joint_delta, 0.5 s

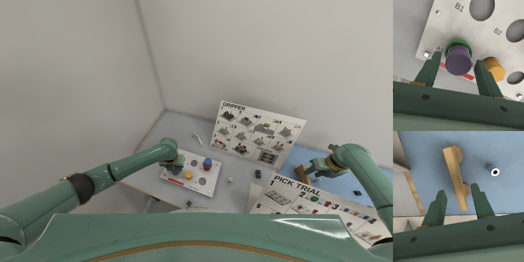R joints 1 48 2 71 78 -93 24, 318 -570 94, 1 1 -100, -22 -98 -2, 40. L joints 31 24 -66 91 68 -101 84, 352 114 75, 0 0 -100, -8 -100 0, 55. Torso joints 510. Base. Head 0 53. Camera 97 0 738, 60 0 -80, 0 -100 0

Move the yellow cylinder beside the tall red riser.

R500500500501500500501500 L504427492532523385743513 B500500500 E501500
